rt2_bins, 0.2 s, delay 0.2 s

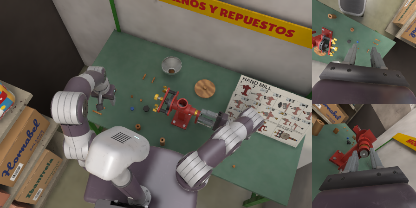R 405 -215 158, 26 97 0, 49 -13 86, 36. L 315 214 383, -1 0 -100, 0 100 0, 42. Base. Camera -156 -129 1515, 39 10 -91, 17 -98 -4

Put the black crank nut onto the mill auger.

0 127 123 128 128 127 128 142 128 128 128 128 128 128 141 128 128 128
